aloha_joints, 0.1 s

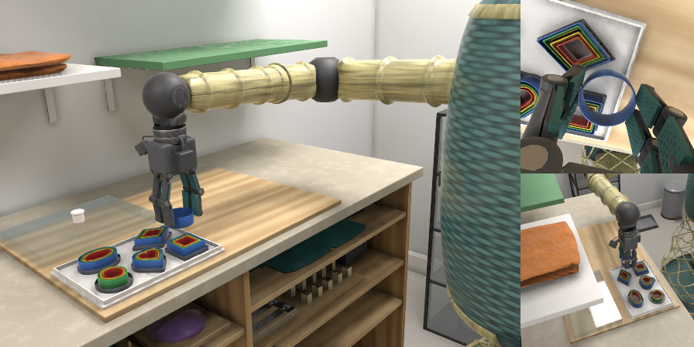R joints 86 21 95 101 -92 -94 -85, 686 88 82, -1 -1 -100, -26 -96 1, 56. Torso joints 563. Camera 46 834 469, 49 -82 -31, -86 -50 -4
[1.506, 0.369, 1.654, 1.768, -1.613, -1.649, -1.481, 0.50, 0.563]

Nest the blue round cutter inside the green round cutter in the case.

[1.509, 0.272, 1.649, 1.704, -1.620, -1.643, -1.448, 0.47, 0.562]
